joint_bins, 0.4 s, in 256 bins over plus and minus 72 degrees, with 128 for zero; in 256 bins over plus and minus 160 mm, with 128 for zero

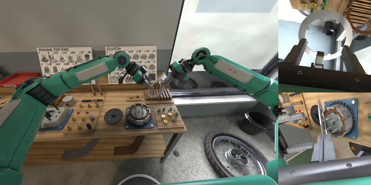R joints 85 57 -71 105 -60 70 48, 569 -178 239, 2 71 -71, -1 -71 -71, 1. L joints 88 23 -76 96 103 -60 -20, 573 -100 234, -1 -71 -70, 100 -1 1, 72. Torso joints 555. Base. Camera 140 -7 546, 76 -5 -65, -7 -100 0

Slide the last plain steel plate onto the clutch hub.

128 128 128 128 128 128 128 0 127 127 127 127 127 129 128 167 128 128 128 128
